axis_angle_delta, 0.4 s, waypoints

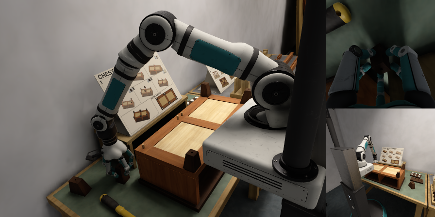R 564 243 789, -6 -6 -100, 24 -97 5, 52, tips 0 -33 147, 32 -11 147, 20 28 146, -20 27 147, -33 -10 146. Base. Camera -134 651 1457, 62 -63 -46, -75 -66 -11

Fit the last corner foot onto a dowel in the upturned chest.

position: 0.0 0.1 -0.2; rotation: 0.20 -0.92 0.33 0.1; gripper: 3.8; thumb: 0.0 0.8 0.0; index: -0.8 0.3 0.0; middle: -0.3 -0.5 0.0; ring: 0.5 -0.6 0.0; little: 0.6 0.2 0.0
